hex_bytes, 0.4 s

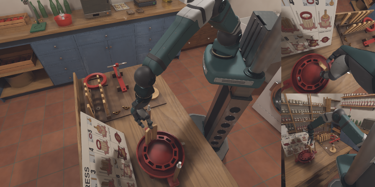R -3 580 372, 40 80 -44, -65 59 48, 22, tips 15 21 125, 16 72 126, 6 44 74. Base. Camera 774, -3 71 70, 100 5 0

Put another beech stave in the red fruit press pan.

83DB0D5A67487B0565C42800800800800800800800800800800800800
